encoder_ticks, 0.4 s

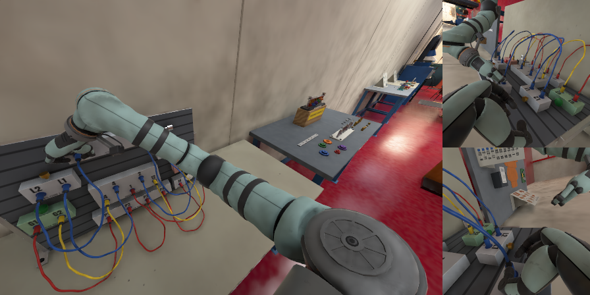R joints 77 16 -26 80 82 -94 -16, 584 59 366, 57 3 -82, 0 100 3, 12, tips 16 21 91, 15 53 90, 6 37 55. L joints 66 42 1 95 124 -139 -10, 544 247 425, 57 14 -81, 0 99 17, 12, tips 14 -22 91, 14 -57 92, 6 -36 62. Torso joints 290. Base. Head -38 31. Camera 108 -54 637, 63 -52 -57, -61 -79 5
2920,2227,1749,2962,2984,982,1865,12,16,21,91,15,53,90,6,37,55,2795,2528,2061,3124,3455,463,1930,12,14,-22,91,14,-57,92,6,-36,62,290,0,0,2048,1620,2401

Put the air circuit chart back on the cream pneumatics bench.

2944,2238,1751,2979,3012,952,1903,11,15,22,91,14,55,91,6,37,62,2795,2528,2061,3123,3455,463,1929,12,14,-22,91,14,-57,92,6,-36,62,290,0,0,2048,1620,2401
